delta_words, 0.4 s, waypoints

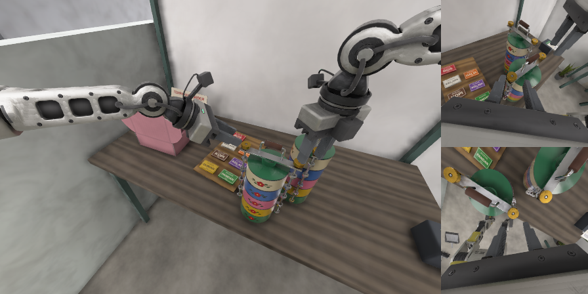R 202 262 263, 0 100 0, 95 0 31, 36. L 33 267 338, 80 57 18, 22 0 -98, 36. Base. Head 0 42. Camera 604, 0 67 74, 100 0 0

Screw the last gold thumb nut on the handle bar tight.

R right 19 up 16 near 82 tipaway 0 L left 62 up 22 near 41 tipaway 0 B500500500 E499500
